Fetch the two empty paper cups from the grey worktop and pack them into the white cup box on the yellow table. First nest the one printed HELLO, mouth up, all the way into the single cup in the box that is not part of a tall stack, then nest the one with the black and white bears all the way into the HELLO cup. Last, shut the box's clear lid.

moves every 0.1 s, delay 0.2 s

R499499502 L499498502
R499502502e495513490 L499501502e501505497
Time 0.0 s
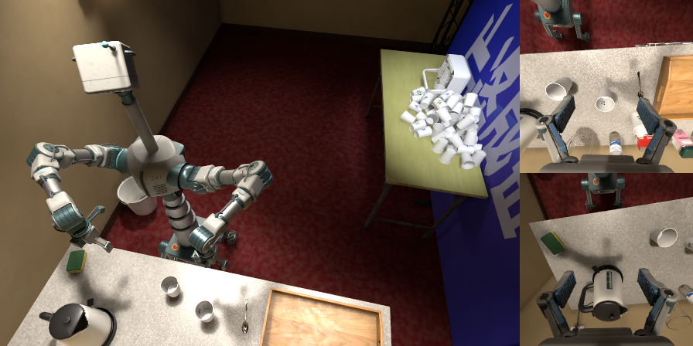C552 R347765366500600500595500469096e300713431 L453780355500600500595500470096e497729422

R500508501e484534479 L499508501e502515495
R499517500e480551473 L499517500e503526493
R498524499e482558472 L499523500e504531493
R499525500e487556474 L499524500e504530494
R500522502e492548479 L500521502e502526495
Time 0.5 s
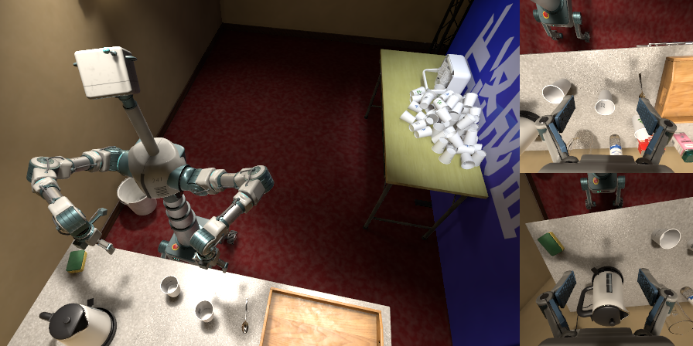C552 R347771366500600500595500469096e294725425 L453786354500600500595500470096e498735421

R500518503e497542483 L500518503e501524496
R500518503e498543483 L499517503e501525495
R500517502e500544483 L499516502e501524495
R500511502e503539484 L499511501e500521497
Re505528488 L500503502e499513498
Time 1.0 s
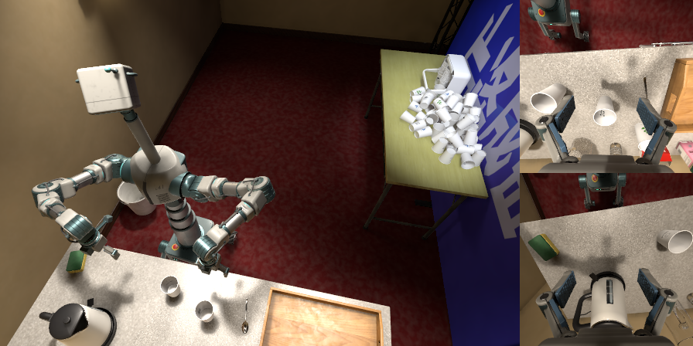C552 R347783366500600500595500469096e288751414 L453798354499600500595501470096e500750419

R499498503
hold
hold
hold
R509504499499503499493e507498498 L499502493500496501491
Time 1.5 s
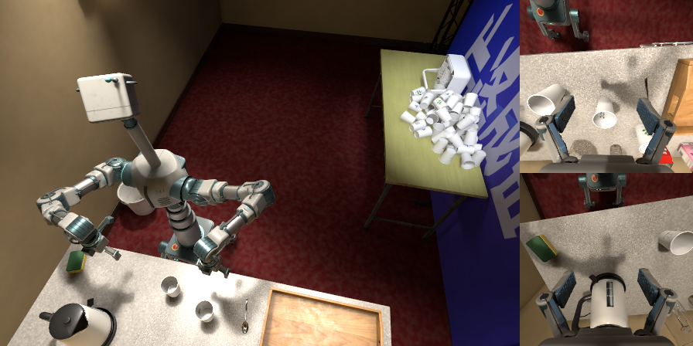C552 R347784366500600500595500469096e289762410 L453800355499600500595501470096e500756419

R521509497498506498480e512494498 L499503486500491502479
R533515495498510497500e519490498 L500504481500489503500
R540519493498513496467e524494495 L501505479500488504478
R544520493498513496500 L501505477499487504500
R545520493497514496460 L500505477499487504483
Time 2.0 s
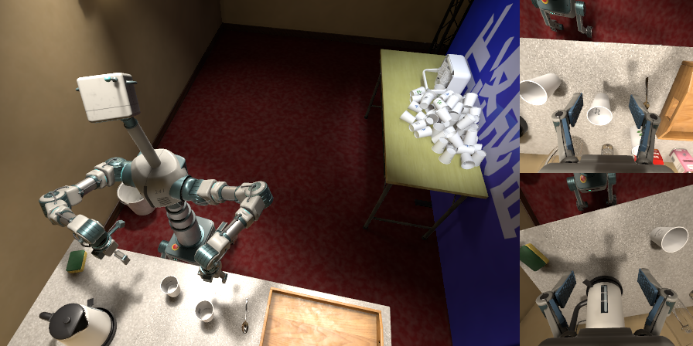C552 R358790364503600498591497458096e293760410 L453802348496600500598504482073e498754416

R545521493497514495466 L499505478500487504500
R544520493497514495473 L499505478500487504484
R542519493497514496500e534507493 L499505478499487503500
R540518494497513496491e533507495 L500504478499487503490
R531513496497510496500e526507496 L500503482499489503500
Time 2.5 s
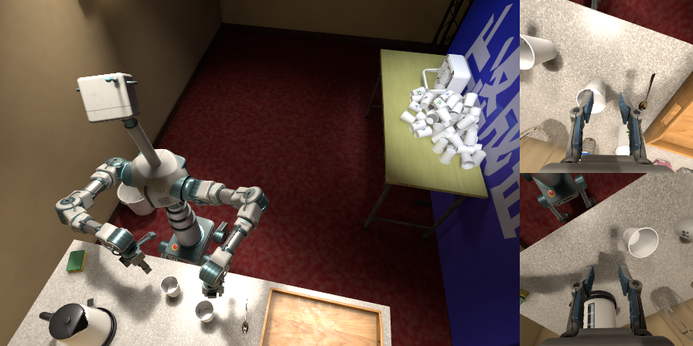C552 R383802359508599493577489437038e309762405 L453806334489599500599511507039e493753409

R520509497498506497500 L499502487499492502500
R509504499499503498500 L498499494499496501500
R502500501
R499498502 L499498502
hold
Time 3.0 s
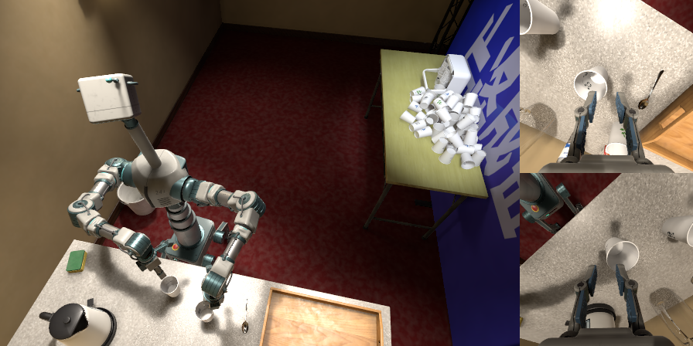C552 R395808356511599489567485427032e320765403 L453808326485599497597515521032e489752404

hold
hold
R499498502 L499497502
R498497503 L499496503
L499497503
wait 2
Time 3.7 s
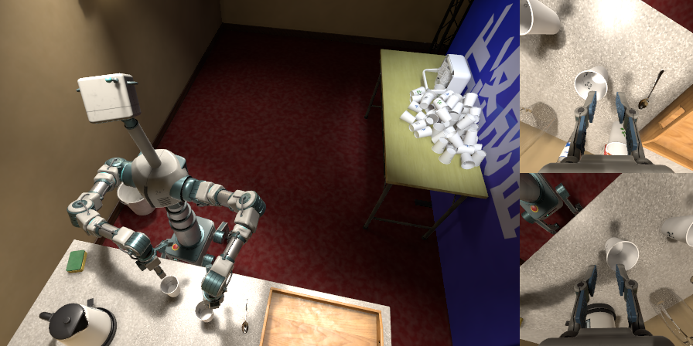C552 R395807356511599489567484428032e320765403 L453808327485599497597515521032e489752404

R502510500 L498509500
R503521499500500500497 L497519499500500500497
R503523498 L497520498
R503518498499500500494 L497516499500500501494
R502514500 L497513501
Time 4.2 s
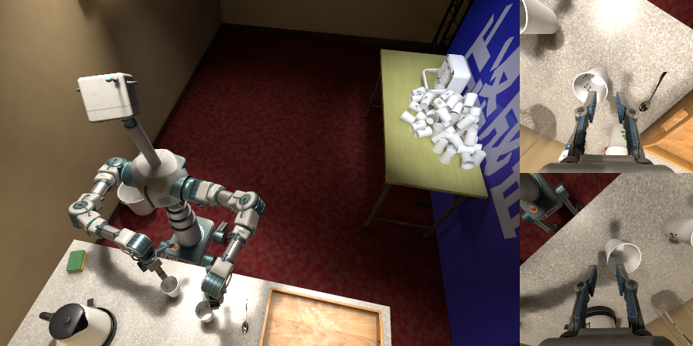C552 R395810356511599489567484428032e320767402 L452811327485599497597515521032e490754403

R501512501 L498511502
R500507501 L498506502
hold
L499498502
R499498502500500499474 L500498502499500500474
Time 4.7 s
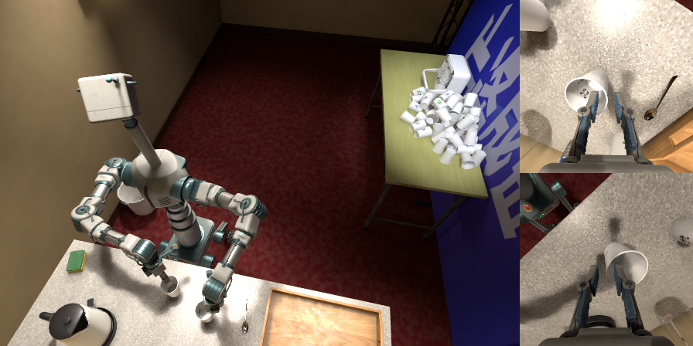C552 R397820355511599488567484428026e321771401 L451820326484599497596516521026e490756401

L500498502
R499499502500500500500
hold
hold
hold
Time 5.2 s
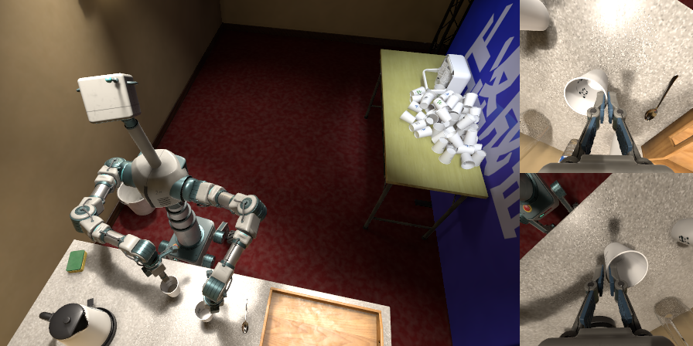C552 R397820355511599488567484428008e321772401 L451820326484599496596516521004e490756402

R499496501 L499496501
R499487501 L499487501
R499475502e508488504 L499475502
R496465503500501500500e507483506 L497465503500499499500
R491460504500502500500e503482507 L493460506500498499500
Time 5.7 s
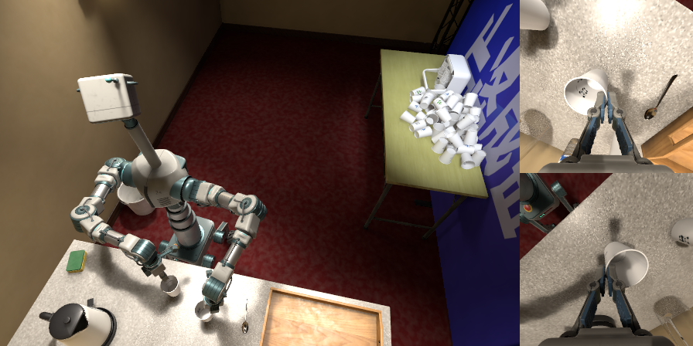C552 R397819355511599488567484428003e321771401 L451819325484599497596516521003e490756402

R477466507500506500500 L481464513500496500500
R463476511500510500500 L470473520500493500500
R453484513500513500500 L461483525500490500500
R448491514501515500500 L457489528500489500500
R447494514501515500500e457494512 L457492530501489500500
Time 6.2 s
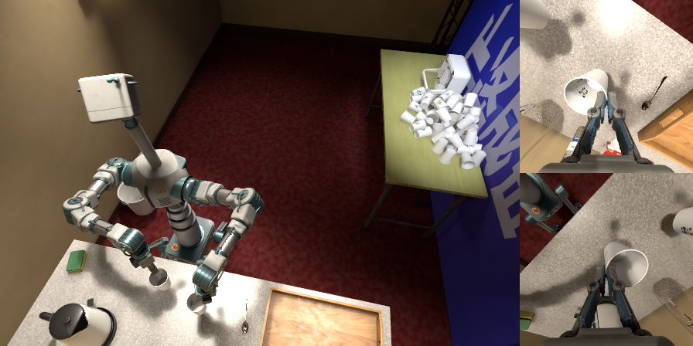C552 R390802357510599487562484423003e314761405 L446802329485599496595516526003e487748406

R448495514501515500500e459494515 L457492529501489501500e491489503
R448494514501515501500 L457492529500489501500e494495498
R449495514501515501500 L458493529500490501500e493496495
R449495514501515500500 L459493528500490501500e491496493
R448495514501515500500 L462494526500490501500e489498491
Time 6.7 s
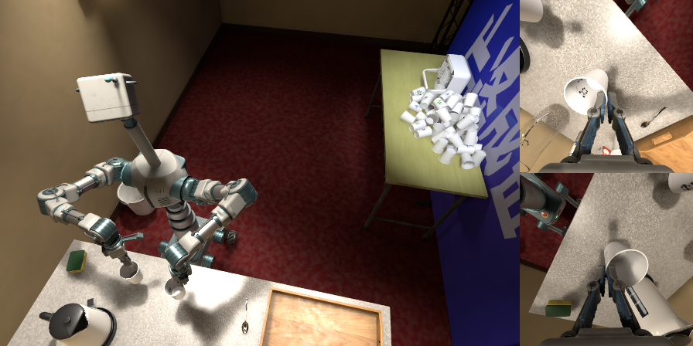C552 R360798364507599484537483409003e288757413 L421797345487599492587515547003e482740409

R450494514501514501500 L470495520501493501500e491500490
R454495513501513501500 L479495514501495501500e495503490
R464496510500511500500 L490497507
R476497507500507500500
R488498504501504501500 L500499501500500501500
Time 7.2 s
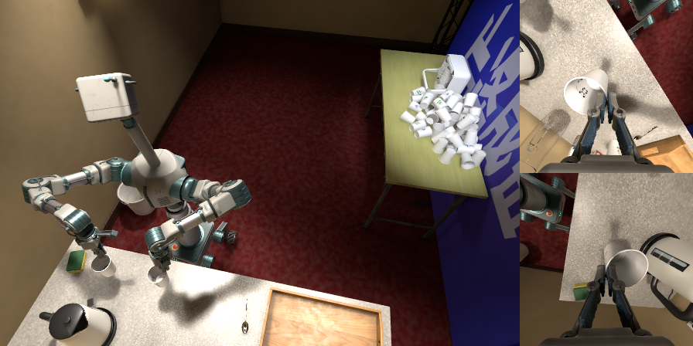C552 R334795371503599484511484402003e269757426 L403794357488599491579515560003e477738406

R496499502
hold
hold
hold
B497503503
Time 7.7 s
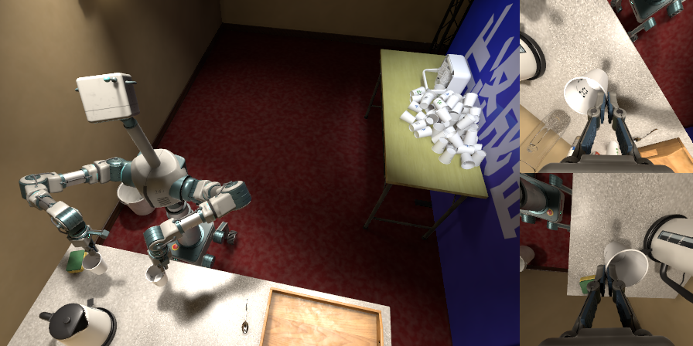C552 R327795373501599485504485401003e265757429 L403794357488599491578515560003e477738406

B490510508
B483517513
B477524518
B470530523
B464535528
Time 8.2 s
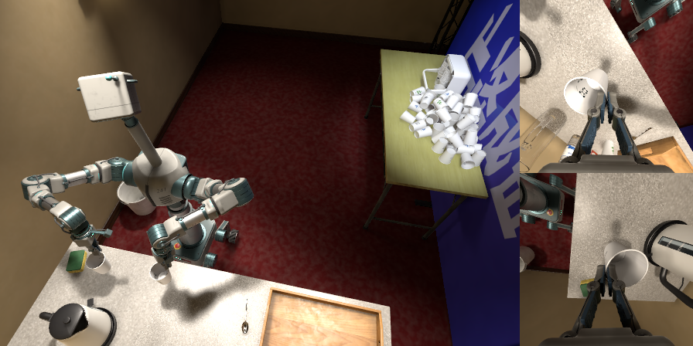C552 R332796375502599485506485401003e270758429 L408794361489599491577515562003e483738411

B460539532
B456542534
B453544537
B451545538
B450546539
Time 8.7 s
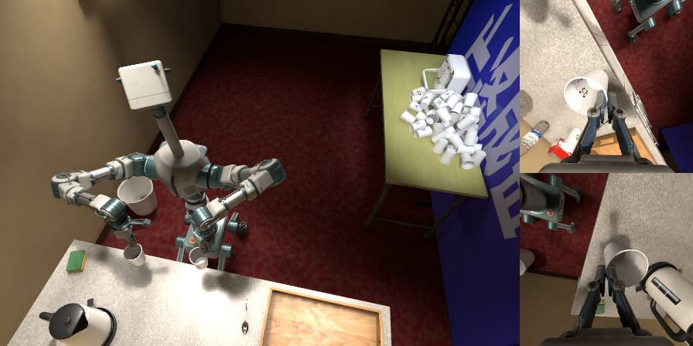C552 R369795384503599485517485403003e301757431 L447794378489599489570516570003e515739436

B450547539
B452546537
B455543535
B459540533
B463536529
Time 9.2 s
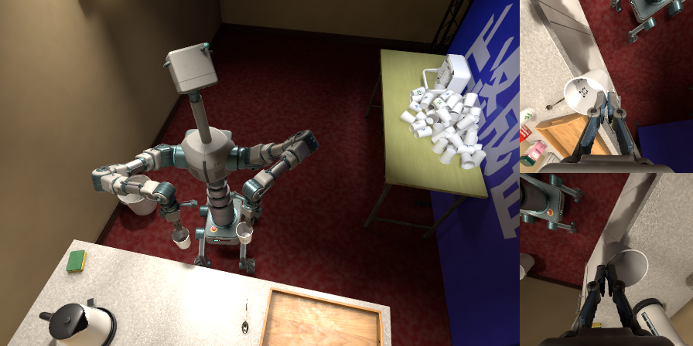C552 R414795403505599485531485406003e339757440 L491794409490599488559516579003e550738475

L496498500500500499500 B469530525
B475524520
B481519515
B488512510
L497498500 B494506505
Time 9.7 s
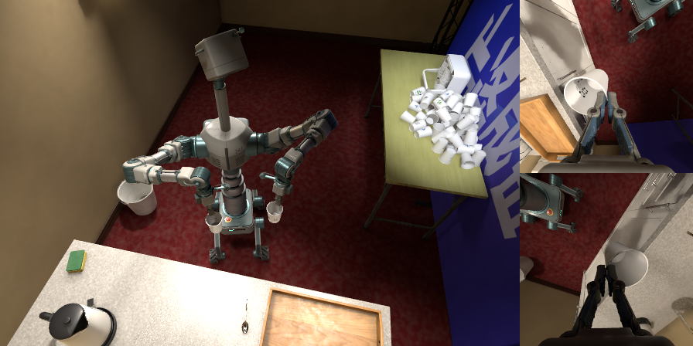C552 R445795420506599486541484410003e364758449 L521794434492599487550516585003e571738505

B497505503
B496511506
B492521512
B488531518
B484540523
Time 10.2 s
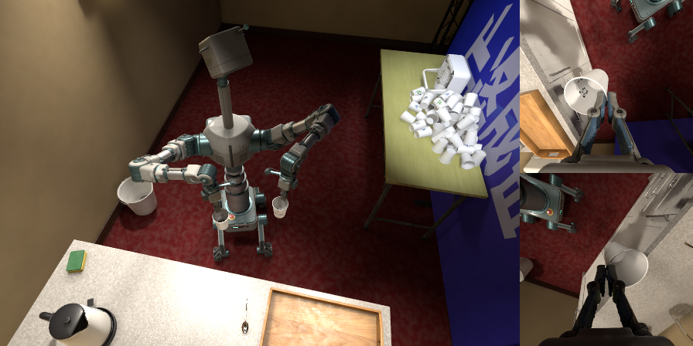C552 R450795424508599487543485411003e372758451 L526794439493599487548515586003e576738513

B481546527
B478551530
B475555534
B473558536
B473560537
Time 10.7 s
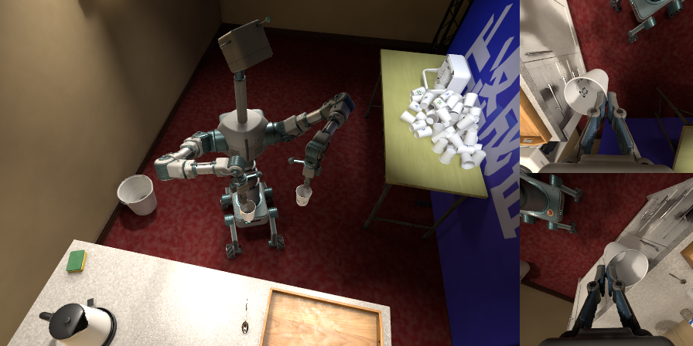C552 R483795436508599487551485415003e403757455 L558794458493599486540515590003e601739537

B472562538
B472562538
B473560537
B475557535
B477553532
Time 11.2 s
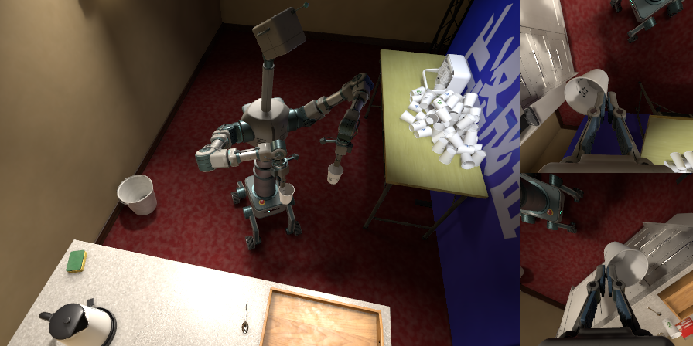C552 R523795457510599488561485422003e445758468 L594794488496599485528515595003e629738576

B479547529
R495499499500500499500 B482540525
B486532520
B490524515
B494515509
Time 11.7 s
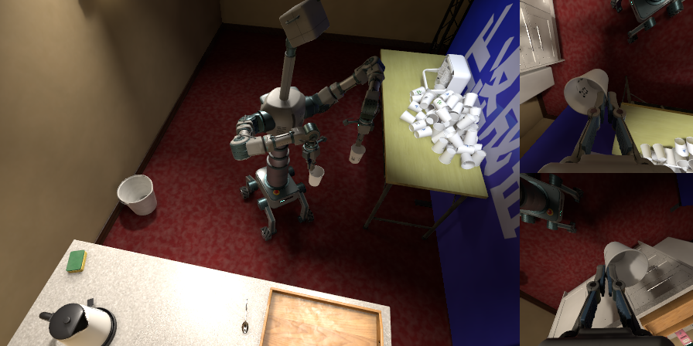C552 R563795484511599489571484431003e478758482 L629794525497599485516516598003e649738610

B498507504
B500506503
B500513507
B500524513
B500534518
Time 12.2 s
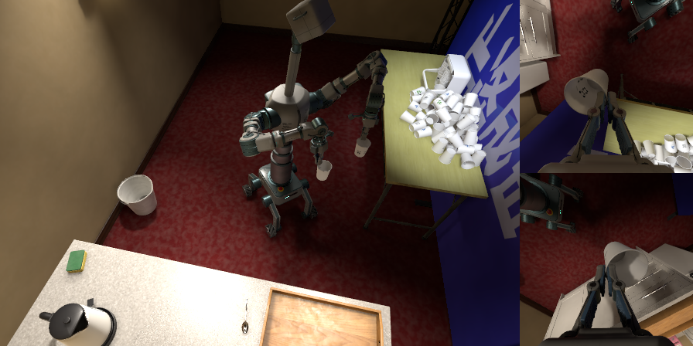C552 R571795491512599490573484434003e486758486 L636794534498599485512515598003e654737620

B500543522
B500550527
B499556531
B499560534
B499564536
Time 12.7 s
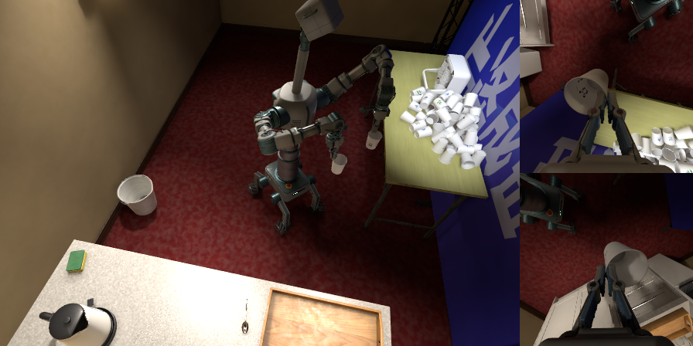C552 R596795503513599491578484439003e515757493 L657794550499599485505515599003e670739640

B498566537
B498567538
B498567538
B499566537
B499563535
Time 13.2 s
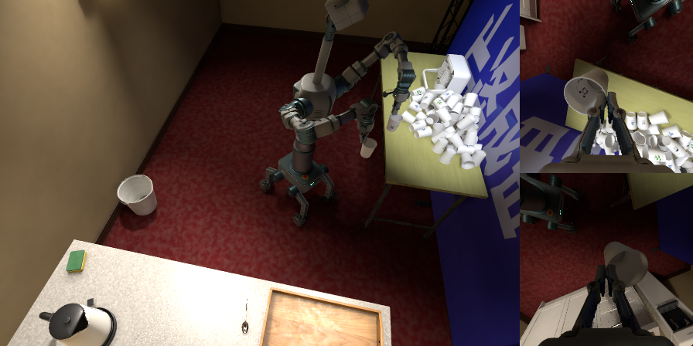C552 R639795531514599492585484450003e559757509 L693794586501599485492515598003e693738675

B499558532
B499552528
B499544524
B500536520
B500526515
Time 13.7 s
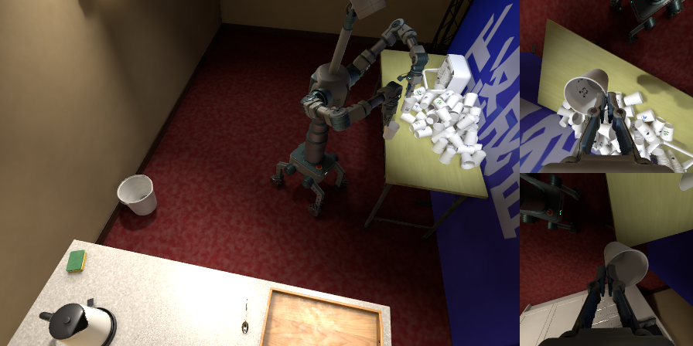C552 R676795562514599494591485462003e598758529 L723795624503599484479516597003e710738711

B500517510
hold
B502505503
B505511507
B509522512
